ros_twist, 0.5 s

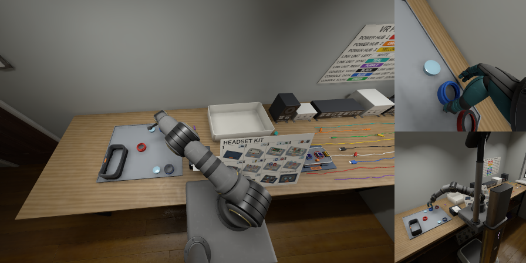R 576 334 829, 0 0 -100, 96 27 0, 67, tips 13 0 104, 18 79 106, 3 79 106. Base. Head -5 55. Camera 12 153 1540, 57 -5 -82, -9 -100 0

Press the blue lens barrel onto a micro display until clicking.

twist: {linear: {x: -0.002, y: 0.000, z: -0.038}, angular: {x: 0.00, y: 0.00, z: 0.00}}
gripper: {position: 0.067}
thumb: {thumb_x: 0.000, thumb_y: 0.000, thumb_z: 0.000}
index: {index_x: 0.000, index_y: 0.000, index_z: 0.000}
middle: {middle_x: 0.000, middle_y: 0.000, middle_z: 0.000}
cmd_vel: {linear: {x: 0.000, y: 0.000}, angular: {z: 0.000}}
head: {pan: 0.00, tilt: 0.00}
